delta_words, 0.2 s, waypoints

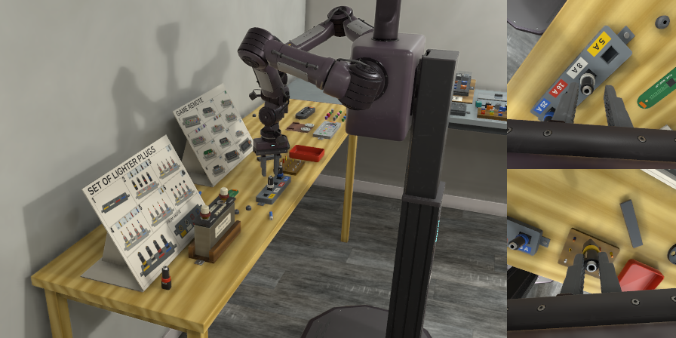R 88 713 2009, 0 100 0, -13 0 99, 17. L 62 772 1764, 0 100 0, -96 0 -28, 32. Base. Camera 1661, 0 40 92, 100 -1 0

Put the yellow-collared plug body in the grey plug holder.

R left 6 down 2 near 35 cw 1 close 5 L left 18 up 27 near 36 cw 1 open 4 B500500500
